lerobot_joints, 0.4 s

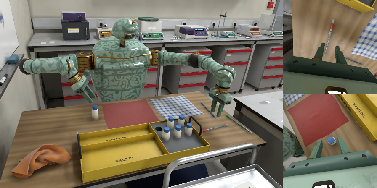R joints 109 87 -78 137 -91 78 -42, 412 -236 930, 19 54 -82, 94 -35 -1, 49. L joints 121 35 -106 46 -112 112 -111, 679 371 909, -1 -2 -100, -100 -10 1, 34. Torso joints 169. Base. Camera 1433 -330 1462, -84 31 -44, 32 95 5
{"right_j1.pos": 108.7, "right_j2.pos": 86.6, "right_j3.pos": -78.1, "right_j4.pos": 137.3, "right_j5.pos": -90.6, "right_j6.pos": 78.2, "right_j7.pos": -41.7, "right_grip.pos": 45, "left_j1.pos": 120.9, "left_j2.pos": 35.0, "left_j3.pos": -106.3, "left_j4.pos": 46.4, "left_j5.pos": -111.5, "left_j6.pos": 112.3, "left_j7.pos": -111.2, "left_grip.pos": 31, "t1.pos": 168.6, "forward.pos": 0.0, "left.pos": 0.0, "turn_left.pos": 0.0}

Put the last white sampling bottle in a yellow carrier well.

{"right_j1.pos": 108.2, "right_j2.pos": 86.2, "right_j3.pos": -78.4, "right_j4.pos": 137.4, "right_j5.pos": -91.2, "right_j6.pos": 77.3, "right_j7.pos": -41.3, "right_grip.pos": 45, "left_j1.pos": 116.7, "left_j2.pos": 35.8, "left_j3.pos": -105.7, "left_j4.pos": 45.5, "left_j5.pos": -111.3, "left_j6.pos": 107.4, "left_j7.pos": -111.5, "left_grip.pos": 31, "t1.pos": 168.6, "forward.pos": 0.0, "left.pos": 0.0, "turn_left.pos": 0.0}
